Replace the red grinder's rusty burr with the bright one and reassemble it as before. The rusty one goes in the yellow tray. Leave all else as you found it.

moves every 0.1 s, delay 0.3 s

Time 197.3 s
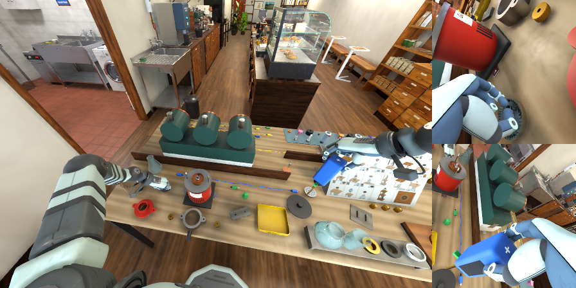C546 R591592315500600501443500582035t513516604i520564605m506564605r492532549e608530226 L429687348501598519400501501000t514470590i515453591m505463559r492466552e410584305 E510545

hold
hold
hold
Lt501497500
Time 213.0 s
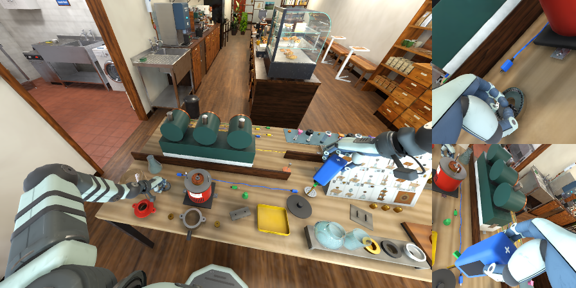C546 R591592315500600500443500582035t513516604i520564605m506564605r492532549e608530226 L427688349519598505469511406000t515469590i515453591m505464558r492466552e396582295 E510545

hold
hold
L500500499
L500501499
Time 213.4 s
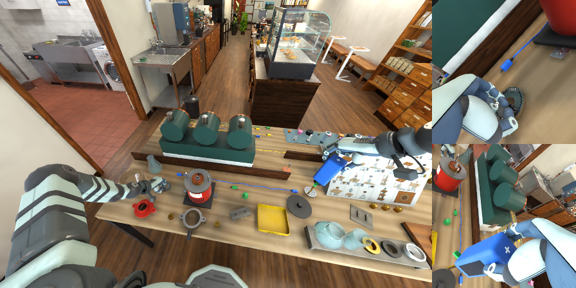C546 R591592315500600500443500582035t513516604i520564605m506564605r492532549e608530226 L427688349519598505469511406000t515469590i515453591m505464558r492466552e397583296 E510545

L500501499
hold
hold
Lt500499500i500502499
Li500501500
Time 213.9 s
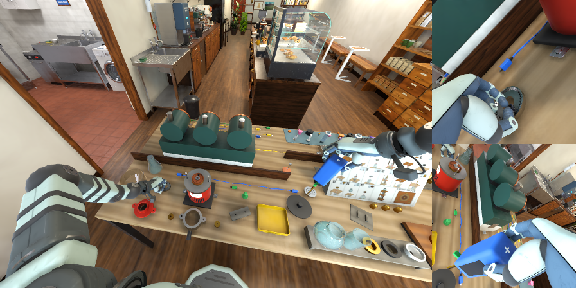C546 R591592315500600500443500583035t513516604i520564605m506564605r492532549e608530226 L427689349519598505469511406000t515469590i515453591m505464558r492466552e397583296 E510545

Lt500501500i500499500
hold
Lt500502500i500498500
Lt500502500i499497500m500500502r500500502
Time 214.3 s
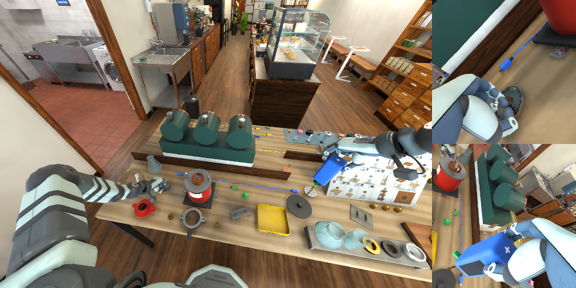C546 R591592315500600500443500582035t513515604i520564605m506564605r492532549e608530226 L427689349519598505469511406000t515469590i516453591m505464558r492466552e397583296 E510545

Lr500501503
Li500498500
Li500499500m500500502r500500502
hold
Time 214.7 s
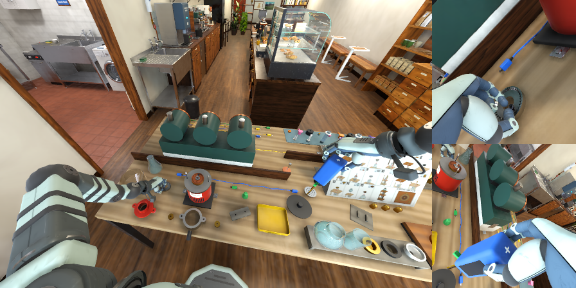C546 R591592315500600500443500582035t513516604i520564605m506564605r492532549e608530226 L427689349519598505469511406001t514471590i515451591m505464559r492466552e397583296 E510545

L500498499
L500493499m500500501
L500486499
L502474499
L506464498500501500500e489473489
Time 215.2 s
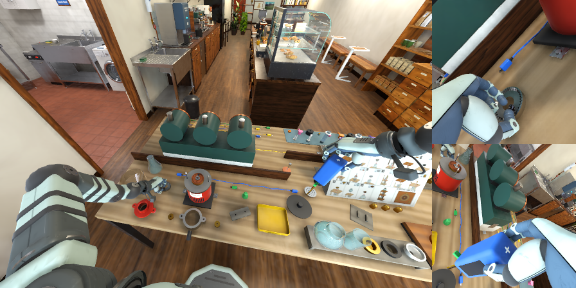C546 R591592315500600500443500582035t513516604i520564605m506564605r492532549e608530226 L427688349519598505469511406003t514472590i515449592m505464562r492466555e397583296 E510545

L513460498501506502500e491469489
L520460498502512504500
L526459498503517505500
L530456499504518506500
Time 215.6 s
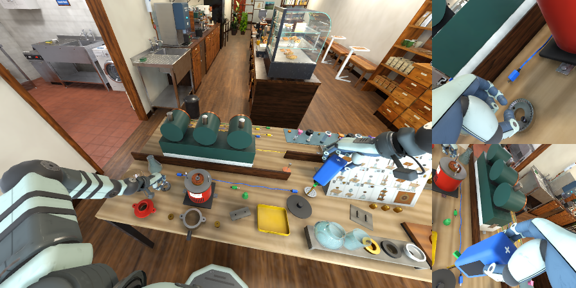C546 R591593315500600500443500583035t513516604i520564605m506564605r492532549e608531225 L429677349519598505467512406003t514472590i515449592m505464562r492466555e393575293 E510545

L532456498504518506500
L532455498504519506500
L532457498503519506500
L531458498503518506500e517469500
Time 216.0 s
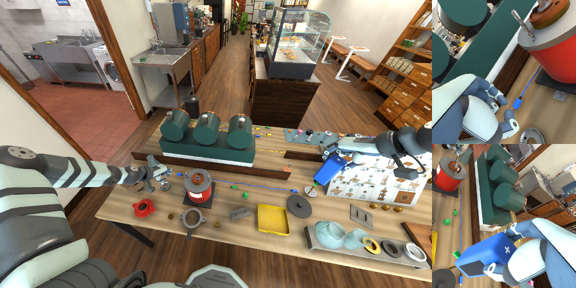C546 R591592315500600500443500583035t513516604i520564605m506564605r492532549e608530226 L440660349513599507446513417003t514472590i515449592m505464562r492466555e394561291 E510545

L532464498504518506500
L533471498504519506500
L533483498504519506500
L532493498504518506500
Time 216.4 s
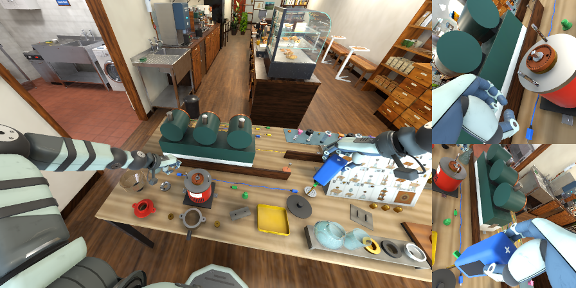C546 R591592315500600500443500583035t513516604i520564605m506564605r492532549e608530226 L452642348506599510425511435003t514472590i515449592m505464562r492466555e400547290 E510545

L532503497504518506500
L532510497503518506500
L529515497503517505500
L523517498503514504500
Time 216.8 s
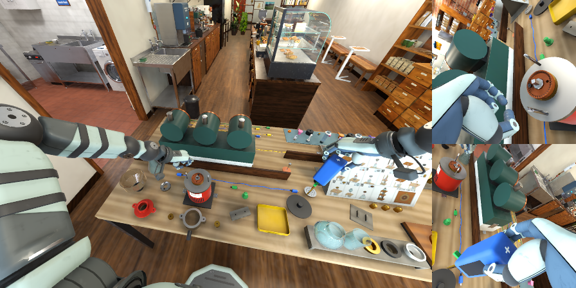C546 R591592315500600500443500583035t513516604i520564605m506564605r492532549e608530226 L466637347500599515409506458003t514472590i515449592m505464562r492466555e409540293 E510545

L516514498503510503500
L509509498502506502500
L504504498501503500500
hold
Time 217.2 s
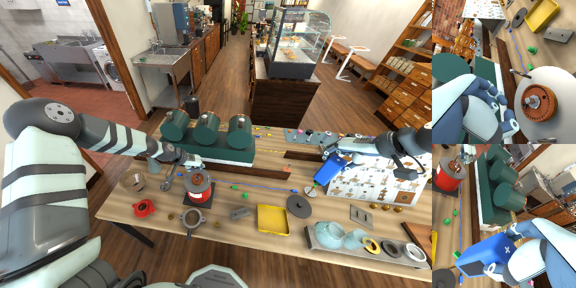C546 R591592315500600500443500583035t513515604i520564605m506564605r492532549e608530225 L477643346497598519402501479003t514472590i515449592m505464562r492466555e421541301 E510545

hold
hold
hold
hold
